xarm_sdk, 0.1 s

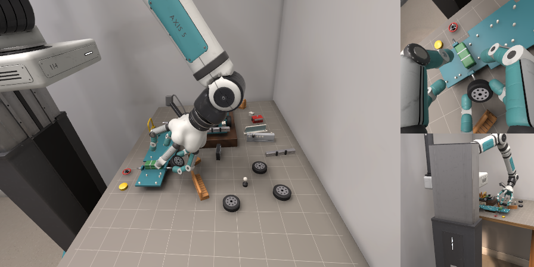R 442 -157 81, -67 15 -73, 74 -3 -68, 72, tips 0 -44 147, 41 -13 147, 27 35 146, -27 35 147, -41 -13 147. Base. Camera 571 -560 406, -6 84 -55, 99 0 -11
arm.set_servo_cartesian([442.2, -157.1, 80.7, -137.3, -4.9, 82.9])
arm.set_gripper_position(387)
arm.move_thumb(0.0, -43.8, 146.7)
arm.move_index(41.3, -13.2, 146.6)
arm.move_middle(26.7, 34.7, 146.4)
arm.move_ring(-26.9, 35.2, 146.6)
arm.move_little(-41.4, -13.4, 146.7)
base.move(0.0, 0.0, 0.0)

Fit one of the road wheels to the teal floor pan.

arm.set_servo_cartesian([431.9, -160.3, 69.9, -135.5, -7.1, 84.7])
arm.set_gripper_position(308)
arm.move_thumb(0.0, -44.1, 146.7)
arm.move_index(41.6, -13.3, 146.7)
arm.move_middle(22.6, 33.4, 145.8)
arm.move_ring(-21.9, 33.4, 145.7)
arm.move_little(-41.7, -13.4, 146.8)
